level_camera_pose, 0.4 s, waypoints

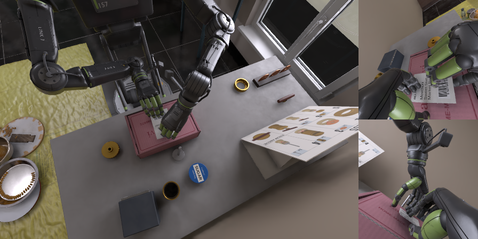R -51 609 279, 34 64 -69, 28 -77 -57, 23, tips 16 27 124, 21 65 125, 4 65 125, -13 64 121, -28 67 109. L -1 620 230, 3 100 4, 67 -5 75, 50, tips 15 -14 125, 21 -80 125, 4 -79 125, -12 -80 122, -28 -81 110. Base. Camera 721, 5 92 38, 100 -5 0
R487652320534564431528423443023t500500500i500500500m500500500r500500500l500500500 L500655307503600504567495575050t500500500i500500500m500500500r500500500l500500500 B500500500

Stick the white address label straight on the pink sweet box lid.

R487652321534564431528423443029t498496501i500501500m500501501r500503500l501502500 L500657308504600506566493575054t500500499m499492502
